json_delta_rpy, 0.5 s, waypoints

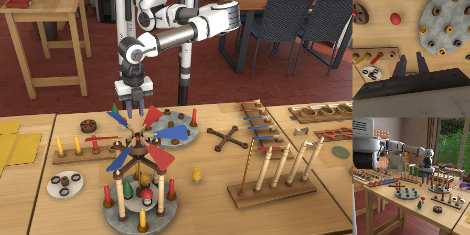R 678 -27 131, -1 1 -100, -38 92 1, 28. Base. Camera 1466 88 703, -80 2 -59, -1 100 5

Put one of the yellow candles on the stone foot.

{"arm": {"position": {"x": 81.4, "y": -182.8, "z": -15.0}, "rotation": {"roll": -0.8, "pitch": -0.3, "yaw": 0.1}}, "base": {"forward": -0.1, "left": 0.0, "turn_left": 0.0}}
